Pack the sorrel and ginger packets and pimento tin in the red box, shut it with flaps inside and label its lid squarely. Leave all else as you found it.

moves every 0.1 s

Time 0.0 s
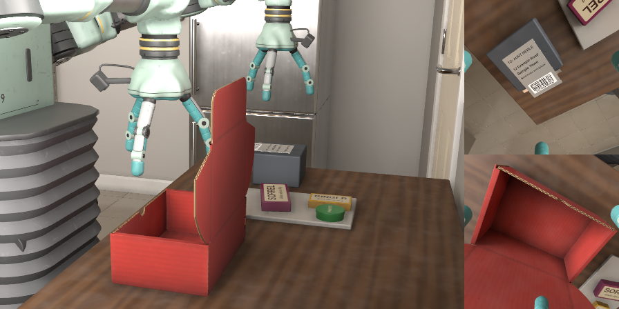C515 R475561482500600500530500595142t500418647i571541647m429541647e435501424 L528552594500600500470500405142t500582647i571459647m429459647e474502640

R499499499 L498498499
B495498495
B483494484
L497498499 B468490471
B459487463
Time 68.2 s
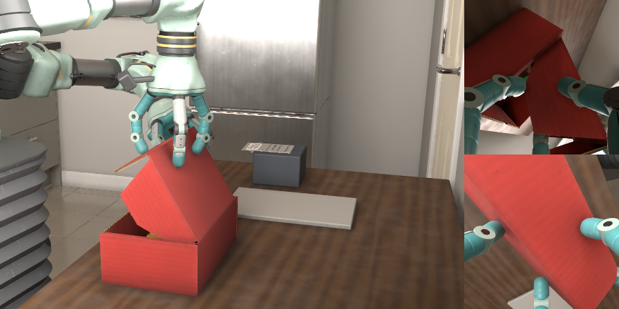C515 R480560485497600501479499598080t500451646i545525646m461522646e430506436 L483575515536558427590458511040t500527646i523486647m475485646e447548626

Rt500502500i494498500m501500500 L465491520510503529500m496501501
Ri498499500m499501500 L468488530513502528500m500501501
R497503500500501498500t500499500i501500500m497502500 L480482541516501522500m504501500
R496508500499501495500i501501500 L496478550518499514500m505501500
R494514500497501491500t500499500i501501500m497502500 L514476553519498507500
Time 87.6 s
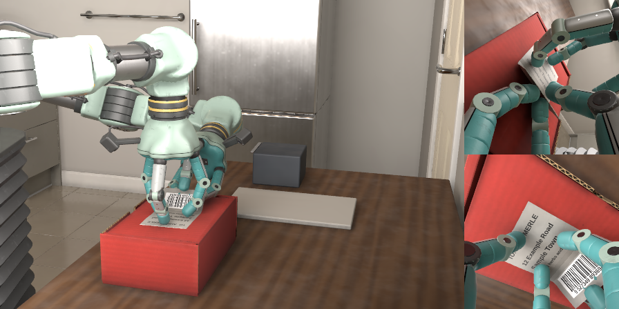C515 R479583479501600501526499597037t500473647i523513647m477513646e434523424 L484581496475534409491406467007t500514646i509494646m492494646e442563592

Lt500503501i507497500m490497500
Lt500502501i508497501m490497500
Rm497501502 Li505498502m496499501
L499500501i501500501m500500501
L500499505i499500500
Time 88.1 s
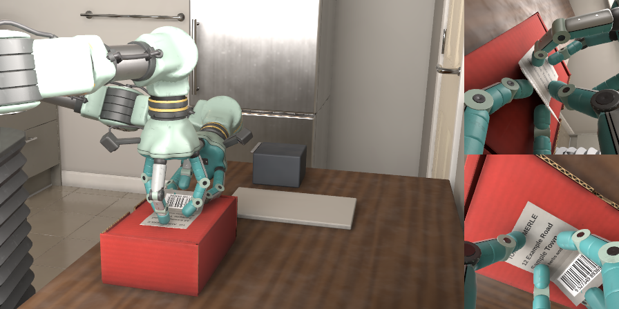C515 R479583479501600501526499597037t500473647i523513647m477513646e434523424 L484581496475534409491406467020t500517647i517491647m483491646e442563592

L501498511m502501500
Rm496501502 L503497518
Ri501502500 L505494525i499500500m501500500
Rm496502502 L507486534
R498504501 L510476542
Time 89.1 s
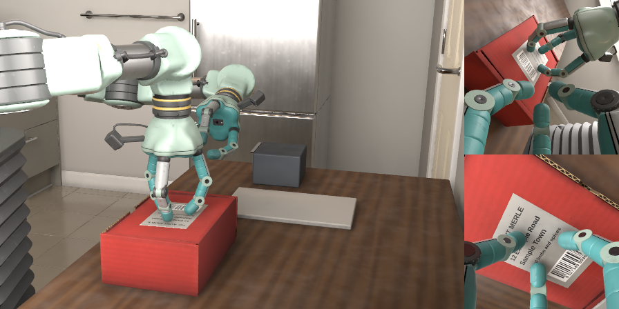C515 R480583484501600500526500596037t500473647i524515647m477508646e436523428 L491567522475534409491406467018t500517647i515491647m485491647e441553603

R506503529i501500500m495508503
R505503527i500499500m494509503 L500494507
R504503523m494510503 L499497502
R502503516i499499500m494511503
Rm494512503
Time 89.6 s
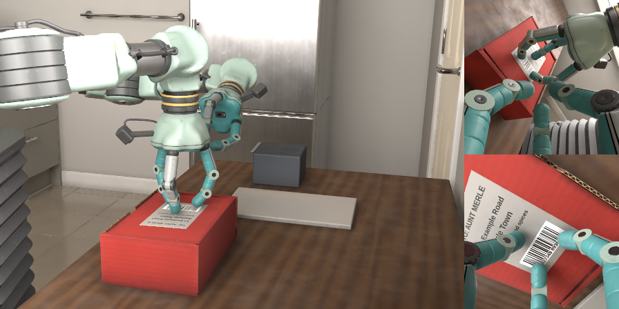C515 R483583492501600500526500596037t500473647i524514647m477510646e439523436 L492565524475534409491406467018t500517647i515491647m485491647e441551604

Rm494512503
Rm494512503
hold
hold
Rm494511503
hold
L498500499
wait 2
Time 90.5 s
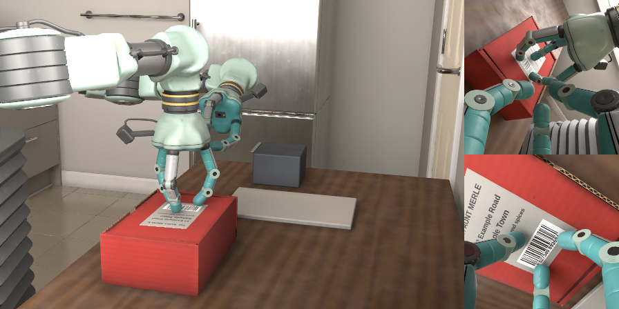C515 R483583493501600500526500596038t500473647i523514647m477513647e440523437 L491565524475534409491406467018t500517647i515491647m485491647e441551604

Rm493511502 L499499500
hold
hold
hold
R499494500m494508503 L499497500t500504500i504498500m496498500
R498485497m494507503 L499495500t500513500i511494500m489494500
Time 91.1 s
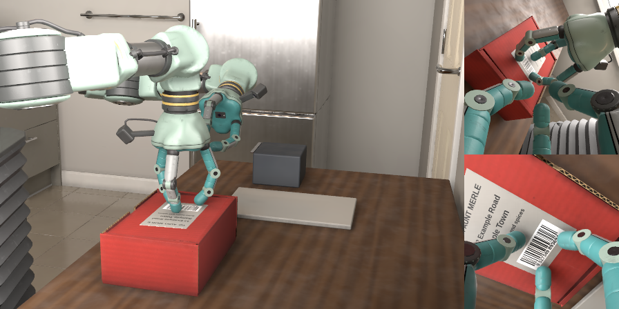C515 R483583493501600500526500596039t500473647i523514647m476516646e440523437 L492565524475534409491406467018t500517647i515491647m485491647e441551604

R495471486 L498493500t500513500i512494500m488493500
R492459473m500498500 L498490500i509495500m491495500
R486453455m504493498 L497489500
R483453442m505492498 L497488499
R481454433m504494498 L497489499
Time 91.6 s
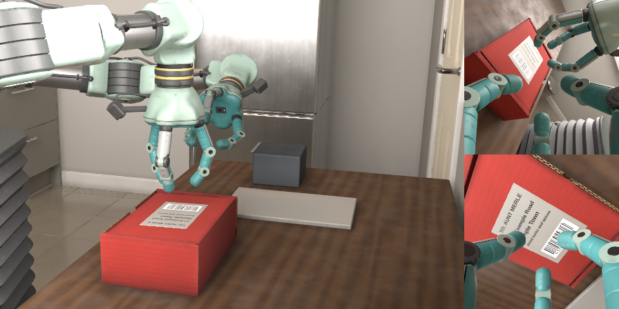C515 R481572485500600500526500597042t500473647i523514647m473518648e434515428 L492563524475534409491406467045t500531647i527485647m473485647e441550605

R481456430 L498489499
R482461437 L498490500
R484467447 L499491500
R488478465
hold
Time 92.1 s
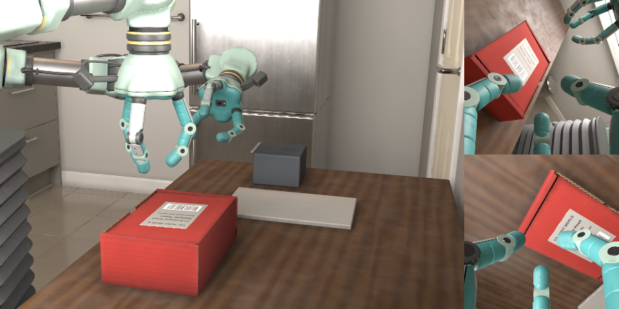C515 R474557460500600500526499597039t500473647i523514647m476514646e422507413 L492559524475534409491406467046t500531647i527485647m473485647e441548605

hold
hold
R499498500
hold
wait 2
L497498501
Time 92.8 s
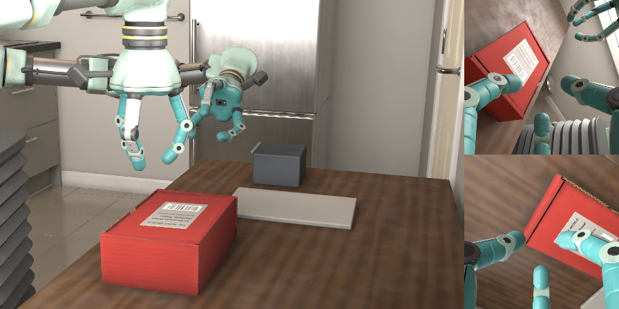C515 R473556458500600500526500597039t500473647i523514647m476514646e420506412 L492559524475534409491406467046t500531647i527485647m473485647e442548604

hold
hold
hold
hold
hold
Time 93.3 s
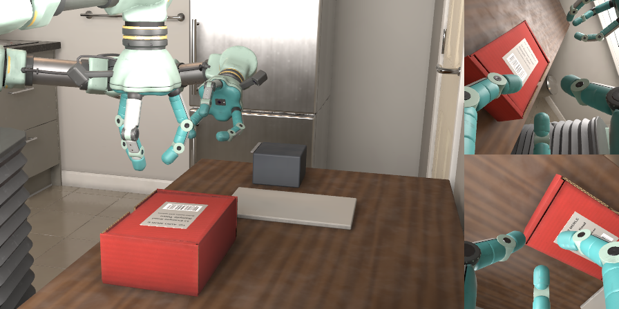C515 R473556458500600500526500597039t500473647i523514647m476514646e420506412 L491559524475534409491406467046t500531647i527485647m473485647e441548605

hold
hold
hold
hold
hold
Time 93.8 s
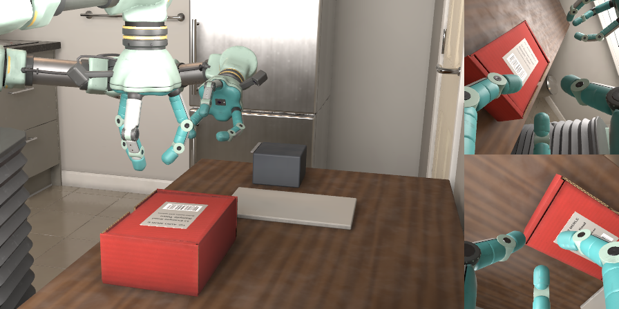C515 R473556458500600500526500597039t500473647i523514647m476514646e421506412 L491559524475534409491406467046t500531647i527485647m473485647e441548605

done
